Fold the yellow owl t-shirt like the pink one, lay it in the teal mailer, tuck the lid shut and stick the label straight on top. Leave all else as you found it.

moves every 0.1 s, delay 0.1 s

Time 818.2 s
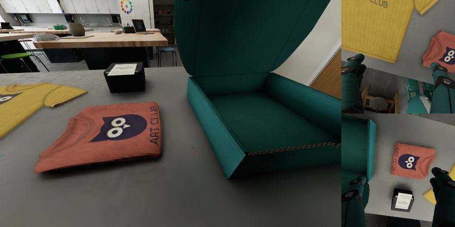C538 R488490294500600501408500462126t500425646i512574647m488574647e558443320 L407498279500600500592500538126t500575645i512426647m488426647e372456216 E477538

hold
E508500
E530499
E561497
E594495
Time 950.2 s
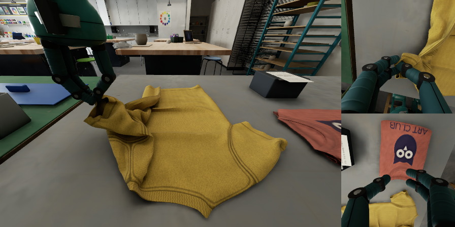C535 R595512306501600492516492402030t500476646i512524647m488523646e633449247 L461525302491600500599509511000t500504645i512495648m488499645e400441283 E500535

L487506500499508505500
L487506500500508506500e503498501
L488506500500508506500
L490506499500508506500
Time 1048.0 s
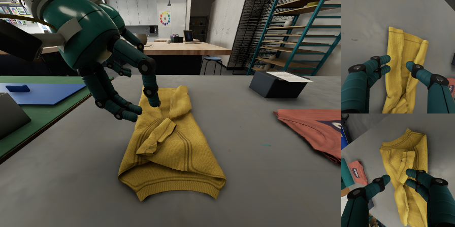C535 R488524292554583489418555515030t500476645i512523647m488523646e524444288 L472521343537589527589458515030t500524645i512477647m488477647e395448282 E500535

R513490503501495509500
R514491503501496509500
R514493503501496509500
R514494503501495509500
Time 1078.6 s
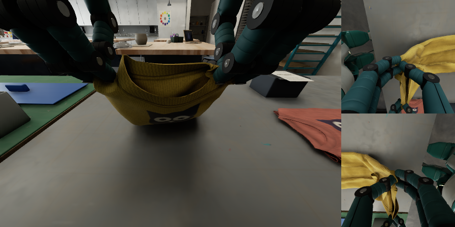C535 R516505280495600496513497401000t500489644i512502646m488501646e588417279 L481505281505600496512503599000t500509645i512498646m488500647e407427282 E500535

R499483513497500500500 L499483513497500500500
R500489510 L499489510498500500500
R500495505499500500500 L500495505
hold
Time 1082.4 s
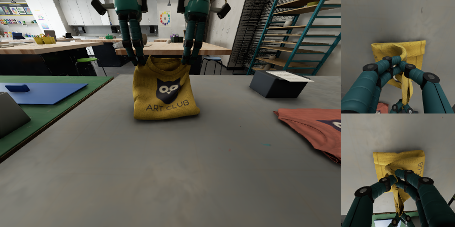C535 R513517343489599491508492401000t500489644i512502646m488501646e569443295 L478517340507599491502509600000t500509645i512498646m488500647e422445294 E500535

R498521520503502501500 L498520520503500500500
R498522519502502501500 L498522519
R499522519502502501500 L499522519502500500500
R499522518503501501500 L499522518503500500500
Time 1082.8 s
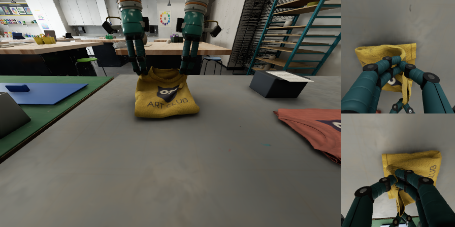C535 R512527352487599494506495400000t500489644i512502646m488501646e563452297 L477527349507600494502506600000t500509645i512498646m488500647e427453297 E500535

R499517514503501501500 L499517514
R499512510 L499512510502499500500
R500507505 L500507505
L499503501
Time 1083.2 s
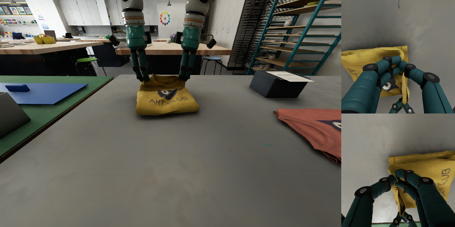C535 R512532357486599496505497400000t500489644i512502646m488501646e560457298 L477532353507600496501504600000t500509645i512498646m488500647e430457297 E500535

hold
hold
R500501503501500500500 L500500503
R500501507 L499501506501500500500
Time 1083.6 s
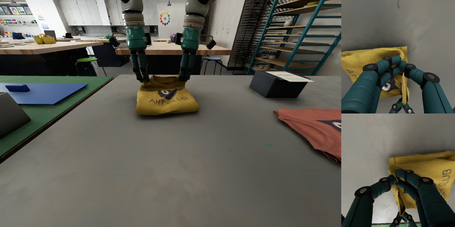C535 R512532357486599497505498400000t500489644i512502646m488501646e560458298 L477532354507600497501503600000t500509645i512498646m488500647e430457298 E500535

R500503510501501500500 L499503509
R501505513502501500500 L499505511502499500500
R501506514503500500500 L499506512502499500500
R501507514503500500500 L499507512503499500500
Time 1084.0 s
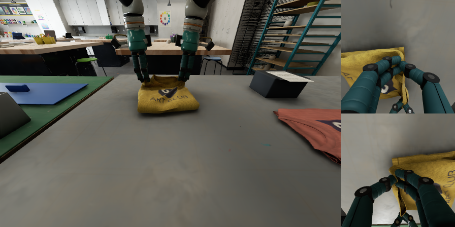C535 R512534362486599499504500400000t500489644i512502646m488501646e556461298 L476534358507600499500501600000t500509645i512498646m488500647e432459298 E500535

R500509512503500500500 L499508512503499500500
R500510511503500500500 L498510511503499500500
R500507509 L499509508
R500506506502501500500 L499506505502500500500
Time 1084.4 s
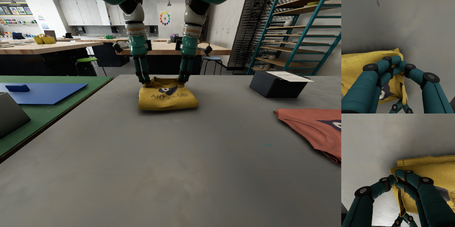C535 R512538367486599503504503400000t500489644i512502646m488501646e548468297 L476538363507600502499498600000t500509645i512498646m488500647e436463298 E500535

R500504504 L500503503
hold
hold
R500500500500500499500
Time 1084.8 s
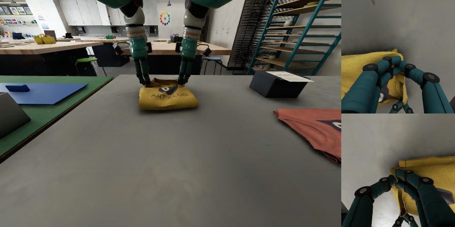C535 R512539368486599504503505400000t500489644i512502646m488501646e546469296 L476539364507600504499496600000t500509645i512498646m488500647e436464298 E500535

hold
hold
R500504503503500500500 L499504503502500500500
R500508504505501500500 L499508504505500500500
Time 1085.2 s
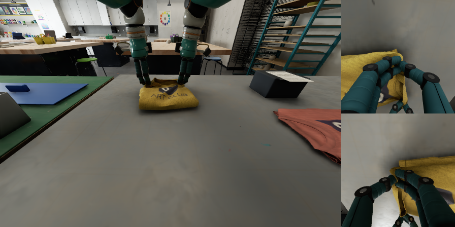C535 R512539368486599506504506400000t500489644i512502646m488501646e547469297 L476539364507600505499495600000t500509645i512498646m488500647e436464298 E500535

R501507503504501500500 L499507503
L500502501
hold
hold
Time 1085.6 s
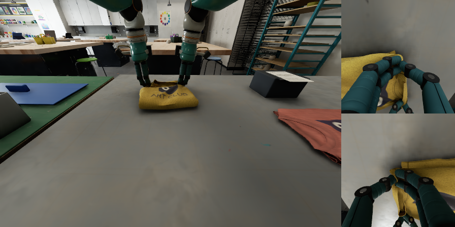C535 R512541369487599509503510401000t500489644i512502646m488501646e550468297 L476541365507599508499492600000t500509645i512498646m488500646e435464298 E500535

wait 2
R500501503502500500500t500524486i500481489 L499501503503500500500t500475485
R499502506505501500500t500516492i500490494m500489493 L499502506506499500500t500484490i500510493m500511492
R499502508507501500500t500500498i500507499m500508499e506493501 L499502508507499500500t500501498i500493499m500492499
R499501511508501500500t500489501i500519501m500520500e504494501 L499501510507500500500t500513501i500481501m500478500
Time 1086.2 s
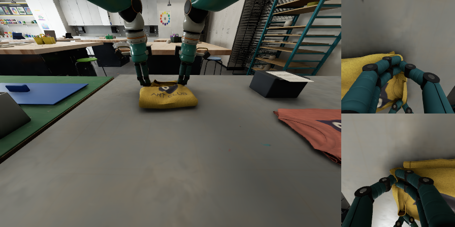C535 R512542371487598514502514401000t500489644i512503646m488501646e551468297 L475541367507599514498486599000t500509644i512497646m488500646e434464298 E500535

R499500512507501500500t500486502i500521501m500522501e501498501 L498501512507500500500t500516502i500479501m500478500
R498501511506501500500t500486502i500519501m500520501e499501500 L498500512507500500500t500515502m500477500
R497496510506500500500t500494501i500509501m500509501e501497500 L499496510506499500500t500507501m500484500
R498493507505500500500t500499500i500505500m500502500e503493500 L499493507505499500500t500502500m500488500
